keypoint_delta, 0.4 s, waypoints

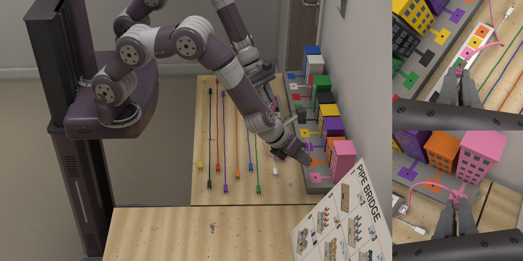R 264 941 1079, 61 78 16, 50 -22 -84, 11. L 203 945 1368, 40 82 -41, -89 24 -39, 11. Base. Camera 1049, -3 61 79, 100 5 0

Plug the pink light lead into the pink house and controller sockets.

R518530474519466538507480555 L517533486498462449479475443
